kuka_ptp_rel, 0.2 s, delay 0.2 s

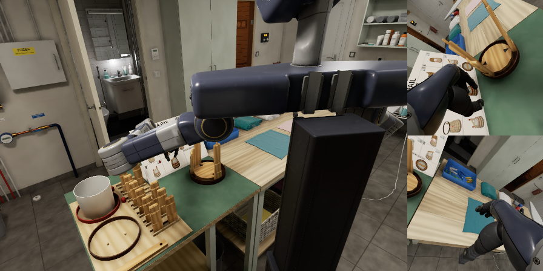R joints 54 66 -64 109 57 -87 23, 500 -199 1232, 0 0 -100, 95 30 0, 96, tips 15 -12 123, 21 106 124, 4 106 125, -13 107 122, -28 104 102. L joints 82 69 -97 81 100 -51 -60, 482 379 1055, 9 5 -99, -68 73 -3, 14, tips 15 -27 124, 15 -68 126, 7 -43 74, -10 -40 66, -21 -39 60. Torso joints 791. Base. Camera -482 280 1645, 89 -6 -45, -9 -100 -4

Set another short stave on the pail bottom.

L: PTP_REL {A1 3.86, A2 1.04, A3 -1.91, A4 3.03, A5 -4.17, A6 3.19, A7 9.13}
L: GRIP(13.4)
